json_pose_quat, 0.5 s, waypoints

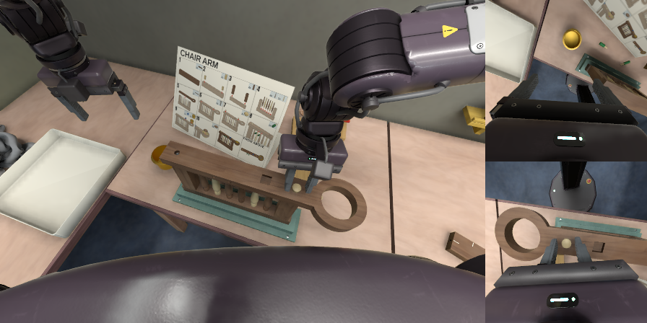R 301 -130 279, -23 4 -97, 15 99 0, 34. L 475 294 334, 0 0 -100, 0 -100 0, 110. Base. Camera 124 -2 684, 51 -2 -86, -4 -100 0
{"right": {"position": [0.301, -0.130, 0.279], "rotation": [0.115, -0.072, -0.991, -0.010], "gripper": 0.034}, "left": {"position": [0.475, 0.294, 0.334], "rotation": [0.000, -1.000, 0.000, 0.001], "gripper": 0.110}, "base": [0.000, 0.000, 0.000]}

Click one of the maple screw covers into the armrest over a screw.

{"right": {"position": [0.304, -0.127, 0.289], "rotation": [0.049, -0.073, -0.996, -0.003]}, "left": {"position": [0.475, 0.293, 0.334], "rotation": [0.002, -1.000, 0.000, 0.001]}, "base": [0.001, 0.000, 0.000]}
